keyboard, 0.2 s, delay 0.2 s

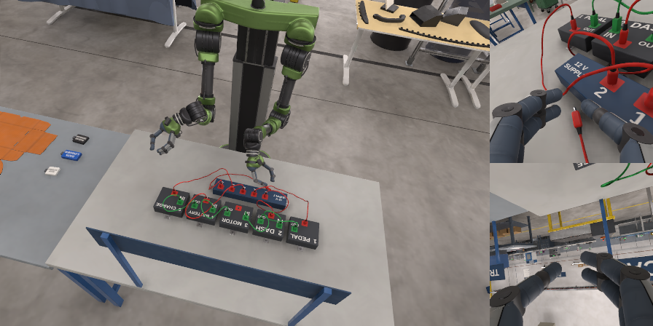R -297 925 802, -40 34 -85, 89 -6 -45, 23, tips 0 -21 146, 12 20 147, -12 19 147. L 208 1131 806, 62 54 -56, -77 32 -55, 23, tips 0 21 145, 12 -19 147, -12 -20 147. Base. Camera 1203, 6 78 63, 100 -8 0

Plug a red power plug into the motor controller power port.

L> f19 w2 i1 j2 x1
